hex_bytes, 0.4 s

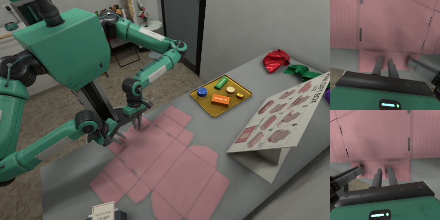R -273 659 377, 33 93 14, -57 32 -76, 18. L -202 661 454, -7 94 -34, -66 -30 -69, 18. Base. Camera 695, -7 77 63, 100 9 0

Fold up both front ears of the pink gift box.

8C687E54568A81A7F8A918C078653D961817801A21800800800
